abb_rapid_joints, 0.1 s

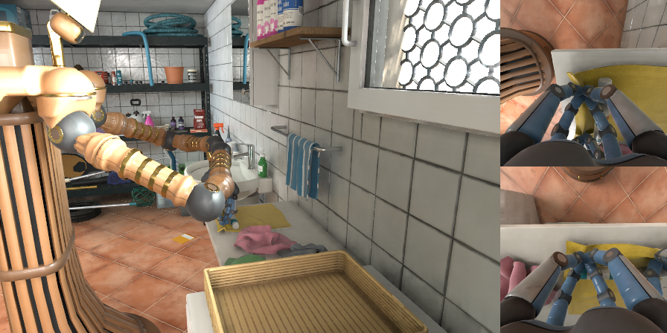R joints 38 65 -91 115 67 -100 35, 570 -70 36, 0 0 -100, 76 66 0, 1, tips 0 -9 180, 9 -1 173, 3 11 179, -10 4 178. L joints 40 68 -92 115 68 -97 -65, 580 90 36, 0 0 -100, 76 66 0, 1, tips 0 9 179, 12 -3 178, 0 -12 176, -16 -1 177. Torso joints 278. Base. Camera 264 -1393 611, 29 92 -25, 95 -31 -1
T_ROB_R: MoveAbsJ [37.9,65.3,-90.8,115.4,66.6,-99.6,34.7], vmax, fine, tool0;
T_ROB_R: g_MoveTo 0.6;
T_ROB_R: Set_thumb [0.0,-9.4,179.9];
T_ROB_R: Set_index [8.9,-0.5,173.3];
T_ROB_R: Set_middle [2.8,10.8,178.9];
T_ROB_R: Set_ring [-9.8,3.6,177.9];
T_ROB_L: MoveAbsJ [40.0,67.5,-92.2,114.7,68.3,-97.2,-65.3], vmax, fine, tool0;
T_ROB_L: g_MoveTo 0.9;
T_ROB_L: Set_thumb [0.0,8.8,178.6];
T_ROB_L: Set_index [11.8,-3.1,178.4];
T_ROB_L: Set_middle [-0.3,-11.7,175.7];
T_ROB_L: Set_ring [-15.9,-1.4,177.0];
Set_torso [277.9];
Set_base [0.0,0.0,0.0];

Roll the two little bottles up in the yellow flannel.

T_ROB_R: MoveAbsJ [37.6,65.8,-89.8,115.4,67.5,-100.2,34.7], vmax, fine, tool0;
T_ROB_R: g_MoveTo 0.0;
T_ROB_R: Set_thumb [0.0,14.3,164.6];
T_ROB_R: Set_index [-8.1,-0.2,161.2];
T_ROB_R: Set_middle [-0.1,-19.2,157.9];
T_ROB_R: Set_ring [18.1,0.1,157.9];
T_ROB_L: MoveAbsJ [39.5,68.1,-91.2,114.4,69.2,-97.7,-65.3], vmax, fine, tool0;
T_ROB_L: g_MoveTo 0.0;
T_ROB_L: Set_thumb [0.0,-11.0,165.1];
T_ROB_L: Set_index [-16.9,-0.1,158.5];
T_ROB_L: Set_middle [-0.1,11.0,160.0];
T_ROB_L: Set_ring [9.8,-0.2,159.6];
